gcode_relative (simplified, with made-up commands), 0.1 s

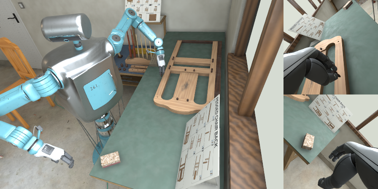R 291 -401 167, 0 0 -100, 91 42 0, 64, tips 15 7 124, 21 86 125, 5 86 125. L 216 490 101, -1 1 -100, -77 64 1, 3, tips 15 -36 124, 24 -55 126, 6 -53 125. Base. Camera 910 -436 896, -54 53 -65, 77 63 -13

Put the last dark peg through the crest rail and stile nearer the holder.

T2 G91 G1 X14.9 Y-24.7 Z-0.1 A0.0 B-0.2 C-2.1 S0.0
